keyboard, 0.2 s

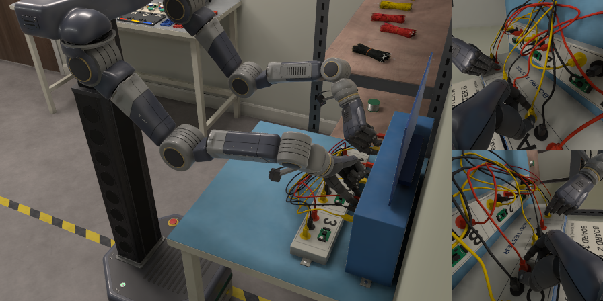R 273 758 823, 58 74 -34, 42 9 91, 10, tips 15 29 125, 15 65 126, 6 44 70, -10 41 63, -22 40 57. L 370 758 1020, 75 61 -23, 47 -26 84, 1, tips 15 -38 122, 16 -63 125, 6 -45 63, -10 -43 56, -22 -41 51. Base. Camera 896, -3 59 81, 100 5 0

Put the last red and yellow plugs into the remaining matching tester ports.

R> a1 x1 thumb 0 1 0 middle 0 0 3 ring 0 0 3 little 0 0 1 L> x1 thumb 0 0 -1 index 0 1 0
